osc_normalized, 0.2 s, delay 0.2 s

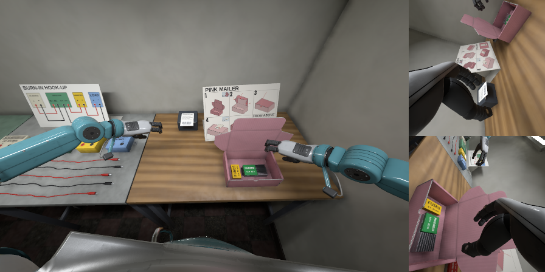R 433 -234 1068, 49 3 -87, 37 90 24, 56, tips 15 11 124, 21 82 125, 4 82 125. L 486 280 1064, 53 -1 -85, -38 89 -25, 56, tips 15 -11 125, 21 -82 126, 4 -82 125. Base. Head 6 48. Camera 108 9 1499, 66 7 -74, 11 -99 0

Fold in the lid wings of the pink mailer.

[0.060, -0.074, 0.029, -0.053, -0.066, 0.250, -0.17, 0.000, 0.000, 0.000, 0.000, 0.000, 0.000, 0.000, 0.000, 0.000, -0.012, -0.233, 0.028, 0.070, -0.049, -0.188, -0.17, 0.000, 0.000, 0.000, 0.000, 0.000, 0.000, 0.000, 0.000, 0.000, 0.000, 0.000, 0.000, 0.000, 0.000]
